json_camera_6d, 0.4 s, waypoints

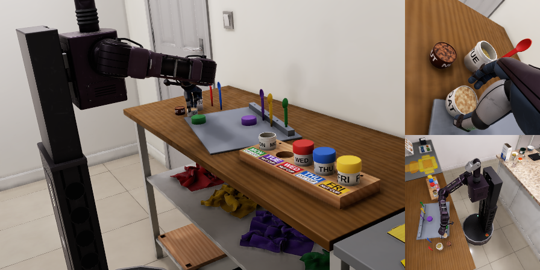R -46 -117 1819, 9 94 34, 24 -35 91, 52, tips 13 8 104, 20 73 105, 5 72 105, -8 34 55, -18 33 50. Base. Camera 549, -9 -94 -34
{"arm": {"position": [-0.046, -0.117, 1.819], "rotation": [-0.967, 0.004, 0.253, 0.236, -0.349, 0.907], "gripper": 0.052, "thumb": [0.013, 0.008, 0.104], "index": [0.020, 0.073, 0.105], "middle": [0.005, 0.072, 0.105], "ring": [-0.008, 0.034, 0.055], "little": [-0.018, 0.033, 0.050]}, "base": [0.000, 0.000, 0.000]}

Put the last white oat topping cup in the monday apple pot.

{"arm": {"position": [-0.045, -0.109, 1.822], "rotation": [-0.967, 0.004, 0.254, 0.236, -0.349, 0.907], "gripper": 0.038, "thumb": [0.012, 0.015, 0.104], "index": [0.020, 0.065, 0.105], "middle": [0.005, 0.064, 0.105], "ring": [-0.008, 0.033, 0.055], "little": [-0.018, 0.033, 0.050]}, "base": [0.000, 0.000, 0.000]}
